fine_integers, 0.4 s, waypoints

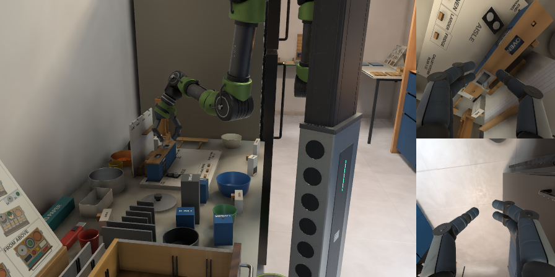R 172 -618 150, 0 0 -100, 88 48 0, 23, tips 0 -21 146, 12 20 147, -12 20 147. L 501 161 158, -1 -4 -100, 50 86 -5, 36, tips 0 27 145, 12 -26 146, -12 -26 147. Base. Camera -543 1169 640, 60 -73 -32, -77 -63 0
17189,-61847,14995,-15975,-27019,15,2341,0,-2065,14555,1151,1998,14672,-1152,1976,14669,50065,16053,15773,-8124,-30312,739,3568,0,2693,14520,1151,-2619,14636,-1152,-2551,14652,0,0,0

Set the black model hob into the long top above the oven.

17204,-61845,14995,-15975,-27021,14,2383,0,-2088,14562,1152,2031,14682,-1152,2000,14692,44371,19711,12575,1863,-31389,562,2745,0,2191,14547,1151,-2175,14666,-1152,-2061,14681,-2,5,-1
